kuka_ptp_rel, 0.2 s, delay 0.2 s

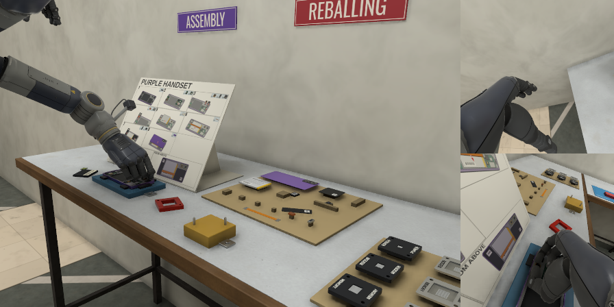R joints -93 57 129 94 -99 -49 123, 337 -214 19, 34 -13 -93, -35 -94 1, 1, tips 18 34 106, 19 56 108, 6 44 63, -10 41 57, -21 40 52. L joints 60 91 -54 101 75 -96 35, 493 279 445, 0 0 -100, -100 0 0, 96, tips 15 12 123, 21 -106 124, 4 -106 125, -13 -107 122, -28 -104 102. Torso joints 670. Base. Camera -424 -785 335, 89 38 -25, 40 -92 1

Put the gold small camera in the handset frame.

R: PTP_REL {A1 3.06, A2 0.75, A3 -0.98, A4 -0.52, A5 0.11, A6 -1.75, A7 -4.39}
R: GRIP(0.0)
R: SET_ring({ring_x 0.4, ring_y 1.7, ring_z -0.7})
R: SET_little({little_x -0.5, little_y 1.1, little_z -1.6})
